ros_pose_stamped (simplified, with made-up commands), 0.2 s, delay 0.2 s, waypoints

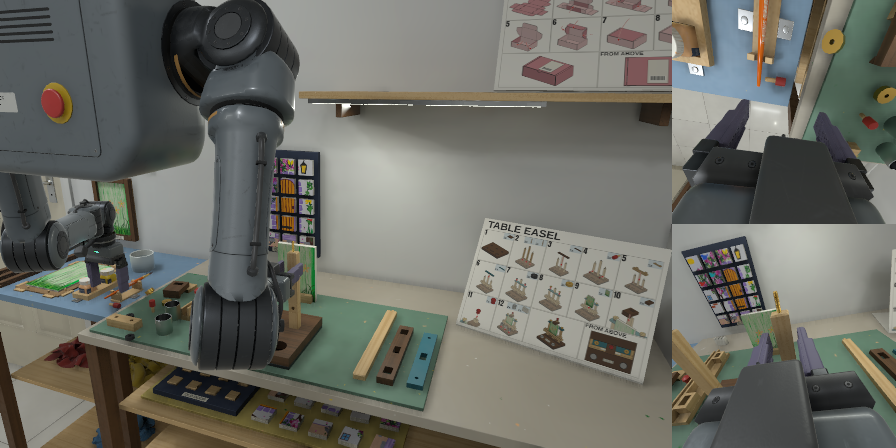R 380 -125 202, 100 0 0, 0 -100 1, 37. L 386 449 68, 0 0 -100, 0 -100 0, 94. Base. Camera -499 -561 605, 90 33 -29, 34 -94 0
right_pose: {position: {x: 0.3804, y: -0.1250, z: 0.2019}, orientation: {x: 0.708, y: 0.002, z: 0.706, w: 0.002}}
right_gripper: {position: 0.0371}
left_pose: {position: {x: 0.3863, y: 0.4490, z: 0.0684}, orientation: {x: 1.000, y: 0.000, z: 0.000, w: 0.000}}
left_gripper: {position: 0.0940}
base: {forward: 0.0000, left: 0.0000, turn_left: 0.000}

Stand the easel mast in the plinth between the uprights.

right_pose: {position: {x: 0.3576, y: -0.1254, z: 0.2014}, orientation: {x: 0.711, y: -0.002, z: 0.704, w: 0.000}}
left_pose: {position: {x: 0.3859, y: 0.4490, z: 0.0677}, orientation: {x: 1.000, y: 0.000, z: 0.000, w: 0.000}}
